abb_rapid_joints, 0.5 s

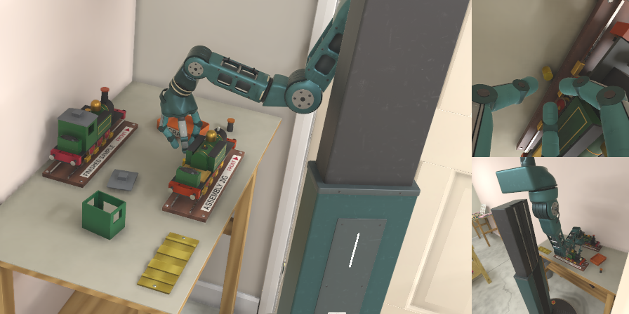R joints -74 12 91 -6 -77 -168, 195 370 67, -9 -20 -98, -46 -86 22, 28, tips 0 -24 153, 18 10 153, -18 11 153. Torso joints 833. Base. Camera -1364 559 1013, 83 -18 -52, -13 -98 12
MoveAbsJ [-73.7,12.4,90.9,-6.2,-76.7,-168.2], vmax, fine, tool0;
g_MoveTo 27.5;
Set_thumb [0.0,-24.5,152.6];
Set_index [17.8,10.3,152.9];
Set_middle [-18.3,10.6,152.8];
Set_torso [832.7];
Set_base [0.0,0.0,0.0];

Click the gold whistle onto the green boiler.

MoveAbsJ [-73.8,11.9,86.7,-6.5,-71.5,-167.8], vmax, fine, tool0;
g_MoveTo 23.3;
Set_thumb [0.0,-19.4,152.8];
Set_index [17.2,9.7,153.0];
Set_middle [-16.9,10.0,153.0];
